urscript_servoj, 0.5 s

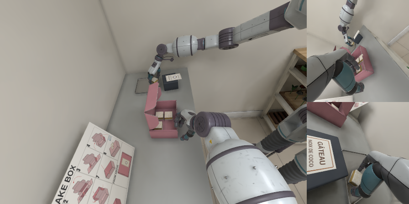R joints 45 46 -28 58 81 -57 -73, 767 -545 831, 18 -15 -97, 61 79 -1, 41, tips 21 16 153, 21 100 154, 9 55 93. L joints 62 51 -79 126 37 -47 -1, 536 38 950, 42 4 -91, -23 97 -6, 50, tips 22 -23 153, 30 -93 154, 6 -93 154. Torso joints 561. Base. Camera 515 432 1549, 21 -69 -69, -98 -13 -17
servoj([0.7824, 0.7989, -0.4912, 1.0102, 1.4200, -0.9981, -1.2684]) # right
rq_move(167) # right
set_thumb([0.021, 0.016, 0.153]) # right
set_index([0.021, 0.100, 0.154]) # right
set_middle([0.009, 0.055, 0.093]) # right
servoj([1.0768, 0.8837, -1.3781, 2.1963, 0.6497, -0.8249, -0.0199]) # left
rq_move(148) # left
set_thumb([0.022, -0.023, 0.153]) # left
set_index([0.030, -0.093, 0.154]) # left
set_middle([0.006, -0.093, 0.154]) # left
set_torso([0.561])
set_base([0.000, 0.000, 0.0000])

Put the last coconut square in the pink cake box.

servoj([0.7826, 0.7987, -0.4915, 1.0104, 1.4192, -0.9978, -1.2678]) # right
rq_move(187) # right
set_thumb([0.021, 0.023, 0.153]) # right
set_index([0.021, 0.093, 0.154]) # right
set_middle([0.009, 0.055, 0.092]) # right
set_base([0.000, 0.000, 0.0002])
